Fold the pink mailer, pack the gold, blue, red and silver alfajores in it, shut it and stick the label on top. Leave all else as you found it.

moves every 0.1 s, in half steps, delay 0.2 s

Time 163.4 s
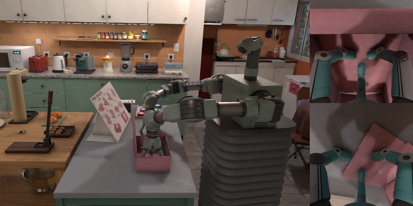C519 R496676608501599486507486401045t500470631i526515632m474515632e537612671 L500676533499600500417499444025t500521633i517490633m482490633e539587482

R502490498456500497500t500502502 Lt500501501
R502488498462500496500
R503486497474500498500t500504501 Lm492498504
R502480492t500504500 Lt500500501
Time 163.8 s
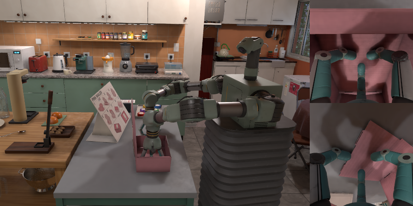C519 R496674607501596472506472404046t500467633i526515632m474515632e541614676 L500676533499600500417499444025t500521633i517490633m482490633e539587482

R503470486t500505499
R502460482492498498500t500506498 Lt500500501m493498505
R503452478486498499500t500507497
R504454472480498498500 Lt500500501m493499505
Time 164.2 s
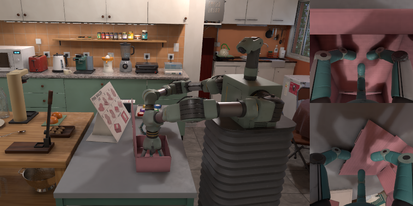C519 R496672607502592462506462408047t500466635i526515632m474515632e544614678 L500676533500600500417500444025t500521633i518490633m482490632e539587482

R503456468480500500500t500509496
R505468460480500498500t500509496e500500500 Lt500499501
R505484456482500498500t500509497
R504504452486498499500 Lt500499500
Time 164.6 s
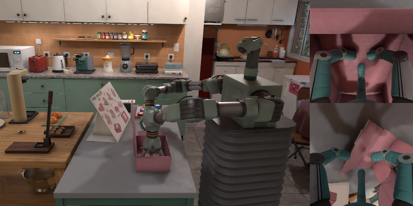C519 R496664605502589455506455411046t500467633i526515632m474515632e545613679 L500676533500600500417500444025t500521633i518490633m482490632e539587482

R505524450t500503503
R505538450494498499500t500498506 Li506494506
R505550450
R504530454t500490509 Lm494498505
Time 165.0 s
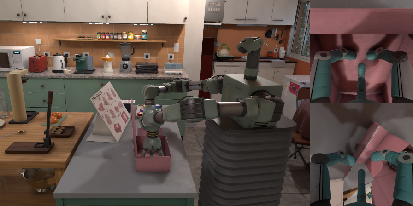C519 R496661599502586448506448415037t500481622i526515632m474515632e544613679 L500676533499600500417500444024t500520632i517490632m482490632e539587482

R504476464t500493505
R505436458504500501500t500494504
R506414444512500501500
R507416422522500501500
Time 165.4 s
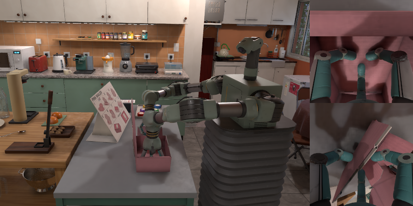C519 R497666592504585447505447415044t500470633i526515632m474515632e542617675 L500676533500600500417500444024t500519632i517490632m482490632e539587482

R506426405532500503500t500502499 Lt500501501i506494507m495499506
R506446395536500502500t500503498
R507464391538500502500
R508480397534500501500t500503498
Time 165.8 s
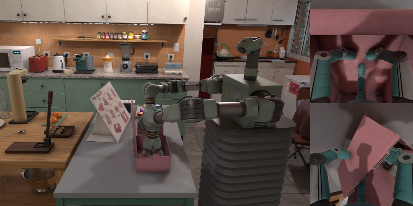C519 R497655584503589454505453412047t500466636i526515632m474515632e533610666 L500676533500600500417500444024t500519632i517490632m482490632e539587482

R507492410528500502500
R506482446512496503500t500503498
R503456497491492504500
R502436546472484504500
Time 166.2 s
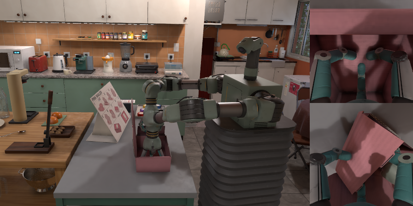C519 R499649565502597475506474404045t500469633i526515632m474515632e521601645 L500676533500600501417500444024t500519632i518490632m482490633e539587482

R501438582462478506500 Lt500502501m495498505
R502460603461474508500
R502484613463472510500 Li505493507
R508502616468468514500t500499500
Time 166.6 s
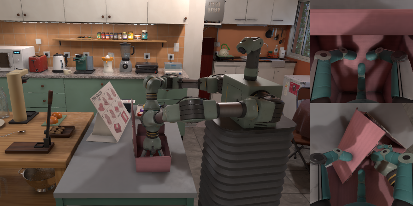C519 R499641568502594466514466407044t500471632i526515632m474516632e524600652 L500676533500600501417500444024t500519632i518490632m482490633e539587482

R517514618478464518500
R532518617487460522500
R547518615495460523500
R548512592498466520500
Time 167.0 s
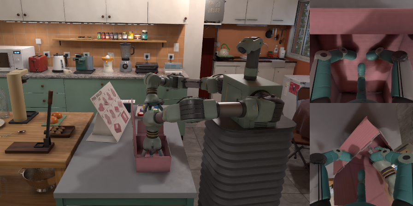C519 R500640587503586449533451419044t500470632i526515632m474516632e537604673 L500676533500600500417500444024t500520632i518490633m482490633e539587482

R533506556499478512500
hold
hold
R498500498502500500500
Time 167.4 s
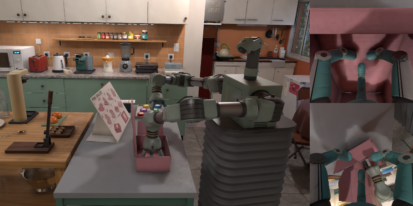C519 R507642603503585447552453429045t500470632i526515632m474516632e551604687 L500676533500600500417500444024t500520633i518490633m482490633e539587482

Lt500501501i505492507
hold
R503496497500500500500t500497502i504502503m497501503
R508492481494500499500t500494508i511506513m490506513
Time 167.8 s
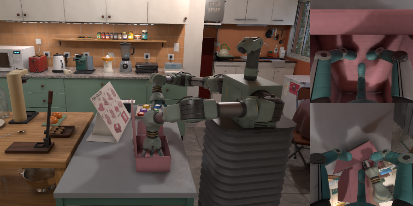C519 R507642605504585447555454430045t500470632i526515632m474516632e551603687 L500676533500600500417500444024t500520632i517490633m482490633e539587482

R515488470490500500500t500487514i513507514m488507514 Lt500500501m496498505
R513502488486500499500m491505510 Li505492506
R508520520484500499500
R503538544484500499500t500496502 Lt500501500
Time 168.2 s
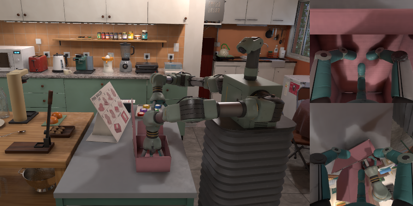C519 R508642603504584445555452431063t500463640i535521643m465520643e551604687 L500676533500600500417500444024t500520633i518490633m482490633e539587482

R502548547484500499500t500499499
R503554535484500501500t500498499
R504556519484500499500
R504550499 Lm496498504
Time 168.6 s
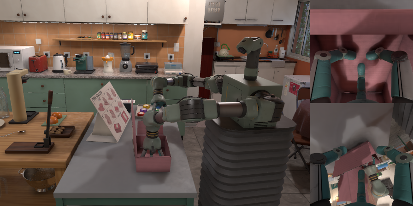C519 R510646607504578438554446436074t500456647i539523647m461522647e558606691 L500676533500600500417500444024t500520632i518490633m483490633e539587482

R505538479
R504518462
R505498450
R504484442498500502500 Li504493506
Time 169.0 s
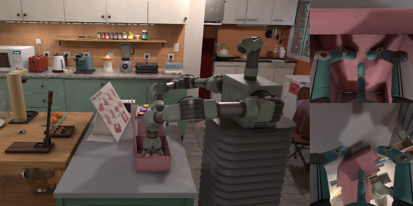C519 R510655609505573432554441440074t500455646i539523647m461522647e561609693 L500676533500600500417500444025t500520632i518490632m483490633e539587482

R504476433494500501500e470508479 Lt500500501
R505474428490500506500
R506476426489500512500
R506482424493500523500
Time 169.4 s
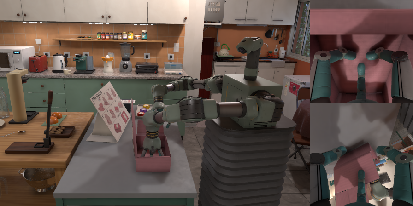C519 R511654600505573431554440441074t500455646i539523647m461522647e557611690 L500676533500600500417500444025t500520632i518490632m482490632e539587482

R506488424495500532500
R507494428496500536500m499501500
R508502434497500534500
R509522432496500526500
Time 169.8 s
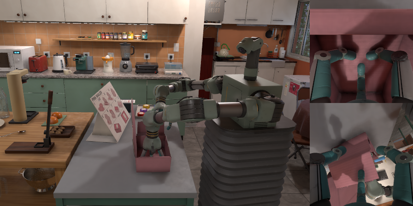C519 R511651589499570428559443443074t500455646i539523647m462522647e553613687 L500676533500600500417500444025t500520632i518490632m482490633e539587482

R507542430498500518500m499502500
R504540442500500510500
R502526462 Lm496499504
Rm501501500
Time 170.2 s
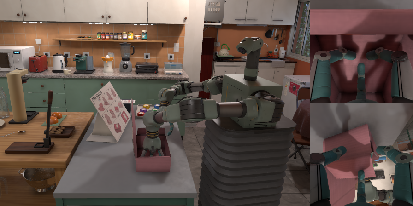C519 R512653578487567427569453444075t500455646i539523647m460522646e550618682 L500676533500600500417500444025t500520632i518490632m482490633e539587482

R502502492 Li503493507m496499505
hold
R501500496500500500500m501500501 Li503494507
Lt500499500
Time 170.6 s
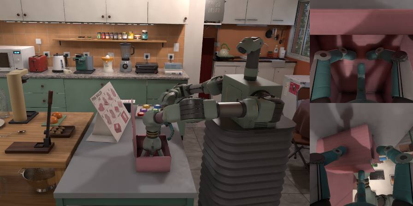C519 R512657572484566427570455444075t500455646i539523647m460523646e548621679 L500676533500600500417500444024t500520633i518490633m482490633e539587482

Rm502499501 Lm497499504
Rm502499500 L507526497i504493506
R500502492515504497500t500507494i493496491m500500499
R496506483539510492500i491495489
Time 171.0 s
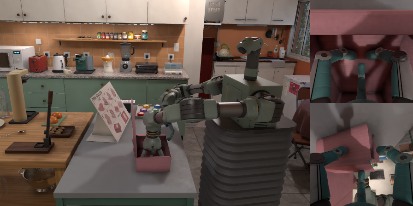C519 R512657572484566427570455445075t500455646i539523647m460523647e548622679 L500676533500600500417500444024t500519633i517490633m482490633e539587482

R495510476555514490500t500506494i495497494 Lt500501500
R496518479559514490500t500505494i497498495e407456408
R499524485555514491500t500506498i495497500m508495499
R502528492551512491500t500503502
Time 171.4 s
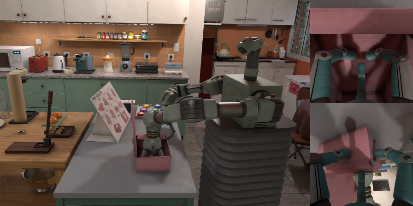C519 R512659570484580442566464433065t500462640i532519638m460524646e541620673 L500676533500600500417500444024t500519632i517490633m482490633e539587482

R505530495551512493500t500502501i495497499m509494499
R507532497550510496500t500502500m506497500 Lm498499504
R506530499547508500500m503499500
R506526501540508505500t500502498i498498499
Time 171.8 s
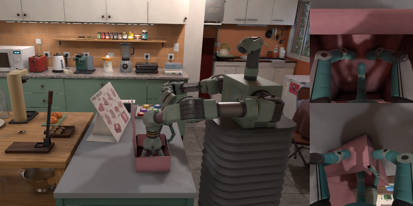C519 R513664569485594468559483421055t500466639i528516637m465519645e529613659 L500676533500600500417500444024t500520632i517490633m482490633e539587482

R503520505536496506500m502499500 Li504492506
R502516511536474506500
R499512514533454509500i499500499m503498500 Lm498498504
R499510516526442514500i499500499
